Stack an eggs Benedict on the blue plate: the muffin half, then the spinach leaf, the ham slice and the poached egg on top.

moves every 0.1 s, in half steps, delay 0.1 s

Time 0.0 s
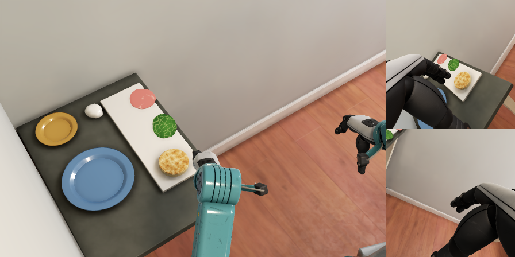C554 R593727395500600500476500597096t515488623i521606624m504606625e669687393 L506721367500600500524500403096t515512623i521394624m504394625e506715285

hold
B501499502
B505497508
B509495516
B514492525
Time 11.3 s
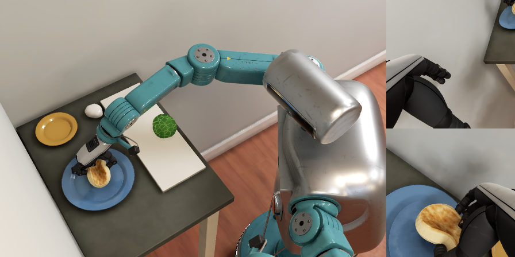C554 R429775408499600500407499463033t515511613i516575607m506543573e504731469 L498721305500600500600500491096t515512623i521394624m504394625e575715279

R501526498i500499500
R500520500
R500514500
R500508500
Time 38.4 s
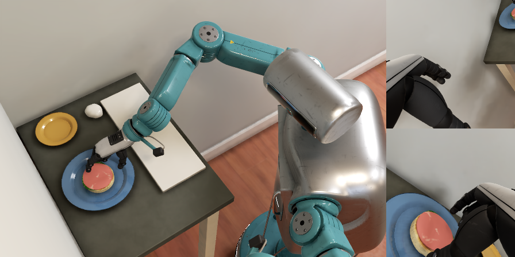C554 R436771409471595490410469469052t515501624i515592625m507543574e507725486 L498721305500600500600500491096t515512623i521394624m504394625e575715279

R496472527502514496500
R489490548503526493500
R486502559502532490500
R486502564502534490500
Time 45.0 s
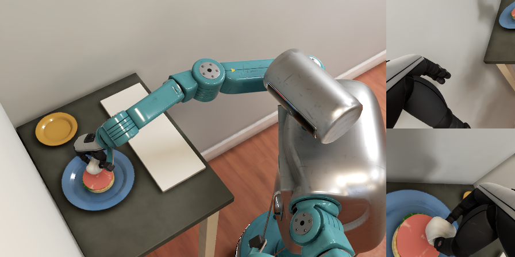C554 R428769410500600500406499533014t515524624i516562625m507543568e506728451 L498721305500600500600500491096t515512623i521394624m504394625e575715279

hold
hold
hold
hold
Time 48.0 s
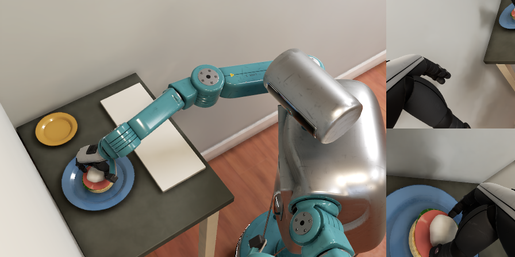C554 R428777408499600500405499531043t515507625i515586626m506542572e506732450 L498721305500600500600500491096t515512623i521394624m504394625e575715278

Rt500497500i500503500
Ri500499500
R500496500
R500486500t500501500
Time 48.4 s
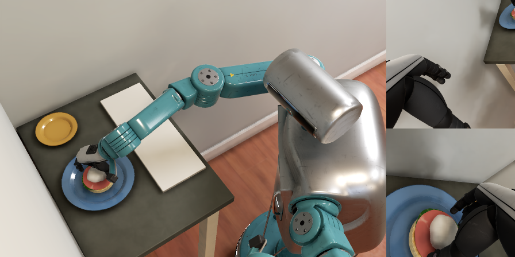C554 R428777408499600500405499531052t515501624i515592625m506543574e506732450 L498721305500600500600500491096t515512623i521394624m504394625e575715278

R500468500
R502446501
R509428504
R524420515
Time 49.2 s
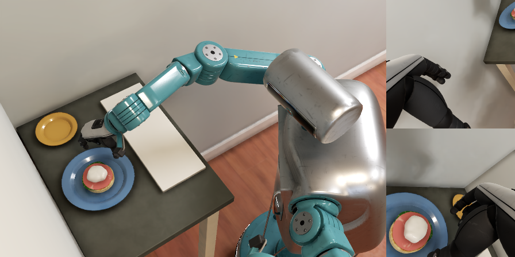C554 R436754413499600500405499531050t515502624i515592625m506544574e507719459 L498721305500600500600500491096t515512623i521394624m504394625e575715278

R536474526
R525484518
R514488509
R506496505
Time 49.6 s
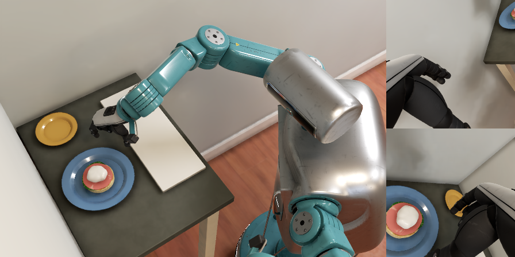C554 R443749418499600500405499531050t515502624i515592625m506544574e508714469 L498721305500600500600500491096t515512623i521394624m504394625e575715278

hold
hold
hold
hold
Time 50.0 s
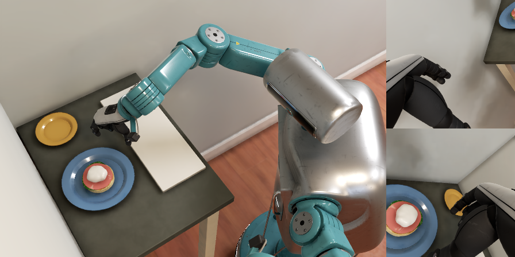C554 R444748418499600500405499532050t515502624i515592625m506544574e508714470 L498721305500600500600500491096t515512623i521394624m504394625e575715279

hold
hold
hold
hold
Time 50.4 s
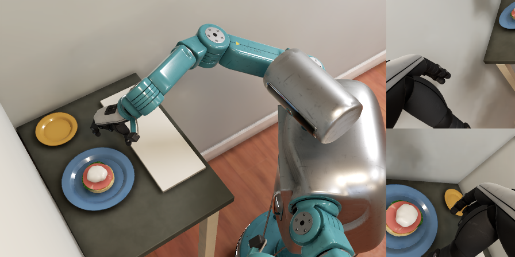C554 R444748418499600500405499531050t515502624i515592625m506544574e508714470 L498721305500600500600500491096t515512623i521394624m504394625e575715279

hold
hold
hold
hold
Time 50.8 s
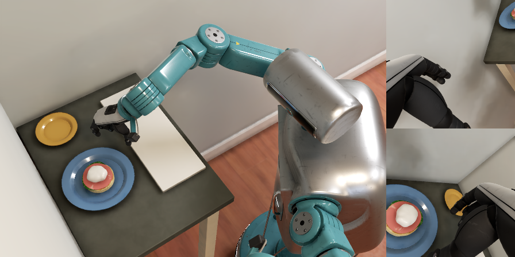C554 R444748418499600500405499531050t515502624i515592625m506544574e508714470 L498721305500600500600500491096t515512623i521394624m504394625e575715279

done
